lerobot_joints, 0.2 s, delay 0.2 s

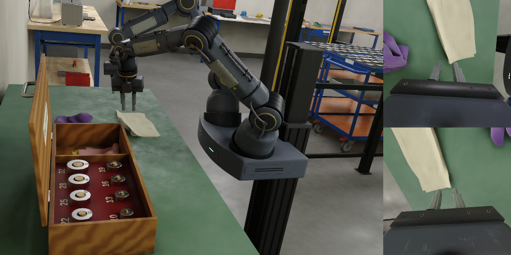R joints 5 29 -5 88 -18 65 -83, 482 -310 113, -8 3 -100, 99 -12 -8, 27. L joints -28 56 15 71 -21 70 -57, 468 -108 112, -11 -9 -99, -96 28 8, 27. Torso joints 515. Base. Camera 713 1295 616, -32 -88 -37, -95 29 12
{"right_j1.pos": 4.8, "right_j2.pos": 29.2, "right_j3.pos": -5.1, "right_j4.pos": 88.3, "right_j5.pos": -18.2, "right_j6.pos": 65.2, "right_j7.pos": -83.4, "right_grip.pos": 25, "left_j1.pos": -27.8, "left_j2.pos": 55.9, "left_j3.pos": 14.9, "left_j4.pos": 70.6, "left_j5.pos": -21.3, "left_j6.pos": 70.3, "left_j7.pos": -57.3, "left_grip.pos": 25, "t1.pos": 515.3, "forward.pos": 0.0, "left.pos": 0.0, "turn_left.pos": 0.0}

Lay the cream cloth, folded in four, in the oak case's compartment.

{"right_j1.pos": 3.1, "right_j2.pos": 18.7, "right_j3.pos": -7.8, "right_j4.pos": 99.9, "right_j5.pos": -17.4, "right_j6.pos": 58.5, "right_j7.pos": -70.1, "right_grip.pos": 28, "left_j1.pos": -27.3, "left_j2.pos": 52.9, "left_j3.pos": 17.7, "left_j4.pos": 73.1, "left_j5.pos": -24.2, "left_j6.pos": 69.5, "left_j7.pos": -67.0, "left_grip.pos": 28, "t1.pos": 515.2, "forward.pos": 0.0, "left.pos": 0.0, "turn_left.pos": 0.0}
